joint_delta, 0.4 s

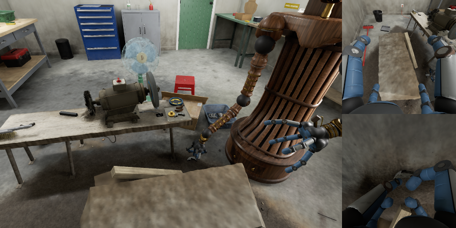R joints -7 -3 17 65 -9 -49 -60, 497 -363 59, 20 -17 -96, 57 82 -3, 15, tips 0 0 178, 34 0 132, 0 35 132, -34 0 132. L joints 80 31 -74 135 56 -76 130, 643 196 758, 66 -56 -50, -13 -74 66, 195, tips 0 110 179, 110 0 179, 0 -110 179, -110 0 179. Torso joints 31. Base. Camera 1350 283 1313, -52 -61 -60, -77 64 2

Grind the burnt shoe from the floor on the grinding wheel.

R519535502495545403771501t500500500i500500500m500500500r500500500 B500500500
